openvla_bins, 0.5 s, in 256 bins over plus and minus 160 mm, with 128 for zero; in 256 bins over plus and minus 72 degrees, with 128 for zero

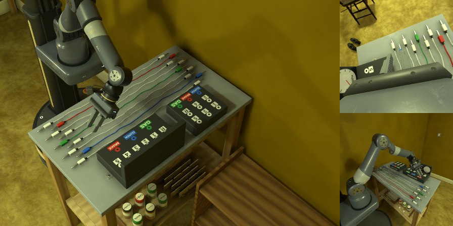R -289 50 1553, -50 82 28, -65 -57 51, 23. Base. Camera 2144, 2 -66 -75

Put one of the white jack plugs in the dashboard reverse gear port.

121 150 136 129 124 127 54 128 128 128
